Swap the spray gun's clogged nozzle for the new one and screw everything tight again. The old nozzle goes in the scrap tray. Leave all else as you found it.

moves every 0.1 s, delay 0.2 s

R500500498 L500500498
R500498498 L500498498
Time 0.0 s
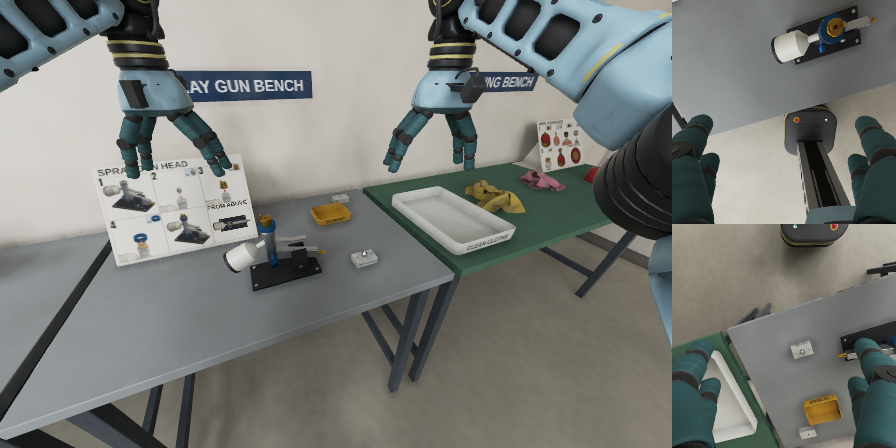C533 R540533351500600500400500494112t519434631i519566631m481566631r481434631e564514287 L435533345500600500600500507112t519566631i519434631m481434631r481566631e423514277

R500493498e498494502 L500493498e502494502
R500485498e499486501 L501485498e502486502
R500476498e498478501 L501476498e502478502
R501469498e493475502 L501469498e507475504
R501466498e489473502 L500466498e510473504
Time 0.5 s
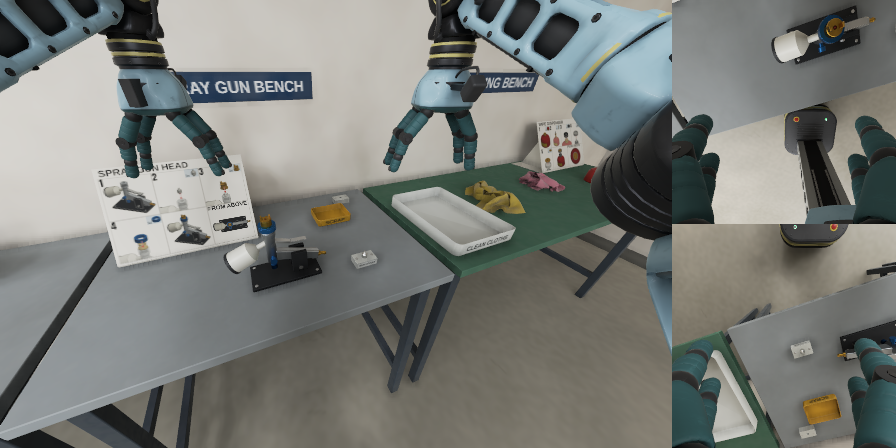C533 R540533351500600500400500494112t519434631i519566631m481566631r481434631e563514287 L435533345500600500600500506112t519566631i519434631m481434631r481566631e424514277

R500468498e492473502 L500468498e508473503
R500470498e493473501 L500470498e506473502
R500473498e498475502 L500473498e502475502
R500473498e497475501 L500472498e503474502
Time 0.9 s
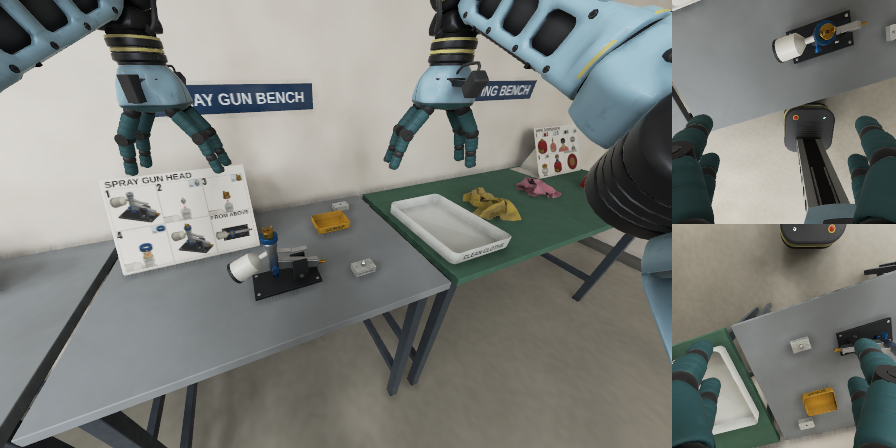C533 R540532351500600500400500494112t519434631i519566631m481566631r481434631e561514287 L435531345500600500600500506112t519566631i519434631m481434631r481566631e425514278

R501474498e499475502 L500474498e501475502
R500473498e498475502 L500473498e501475502
R501473498e499475502 L501474498e500475502
R500473498e498475502 L501473498e501475502
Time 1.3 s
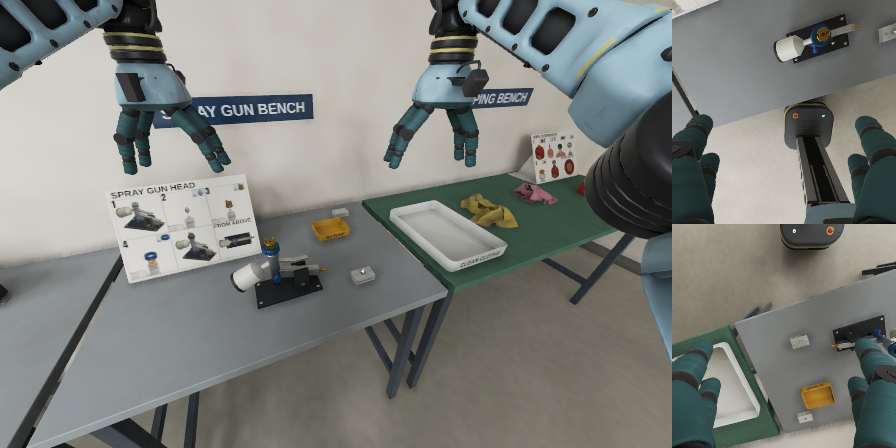C533 R540531351500600500400500493112t519434631i519566631m481566631r481434631e561514287 L435531345500600500600500506112t519566631i519434631m481434631r481566631e426514278

R500476498e503475502 L500476498e498475502
R500481498e507477501 L500481498e494477500
hold
hold
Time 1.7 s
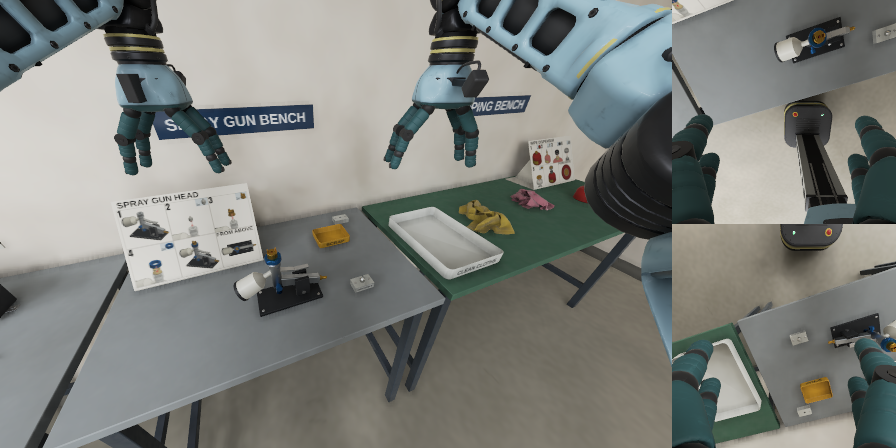C533 R540532351500600500400500494112t519434631i519566631m481566631r481434631e562514287 L435531345500600500600500506112t519566631i519434631m481434631r481566631e425514278

hold
hold
hold
B504501500
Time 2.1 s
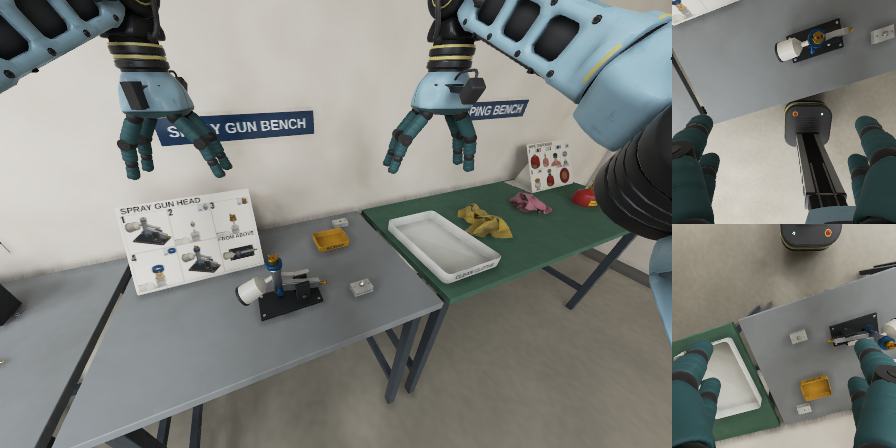C533 R540533351500600500400500494112t519434631i519566631m481566631r481434631e564514287 L435533345500600500600500507112t519566631i519434631m481434631r481566631e423514277

B511503501
B519505502
B526507503
B533508504
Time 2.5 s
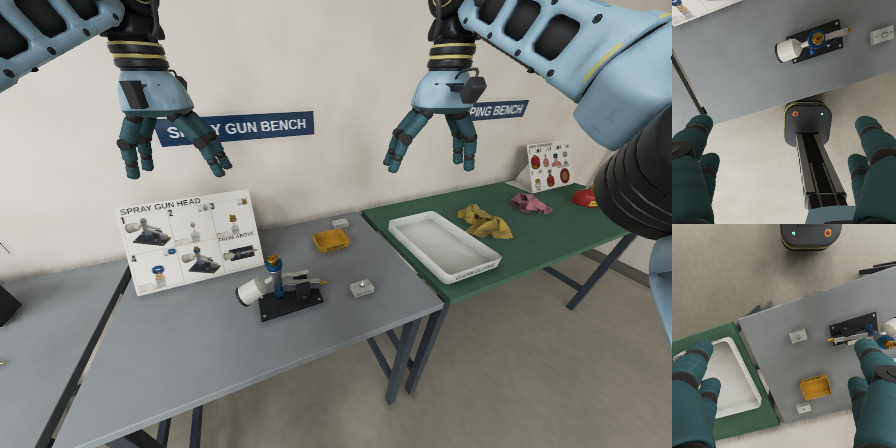C533 R540533351500600500400500493112t519434631i519566631m481566631r481434631e563514289 L435533345500600500600500506112t519566631i519434631m481434631r481566631e423514279

B539510505
B544511505
B548513505
B552513506
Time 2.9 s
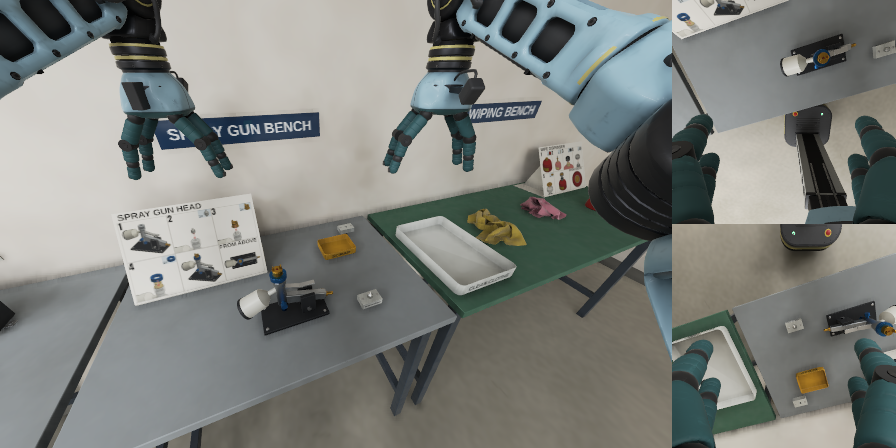C533 R540534352500600500400500493112t519434631i519566631m481566631r481434631e562514290 L435533345500600500600500506112t519566631i519434631m481434631r481566631e423514280

B554514506
B554514506
B553514506
B552513506
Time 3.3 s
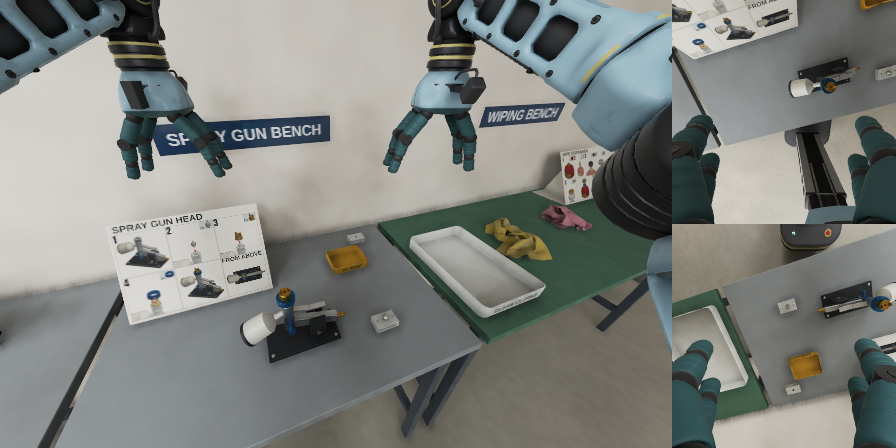C533 R540533351500600500400500493112t519434631i519566631m481566631r481434631e562514291 L435533345500600500600500506112t519566631i519434631m481434631r481566631e422514281

B549512505
B545511505
B540510505
B534509504
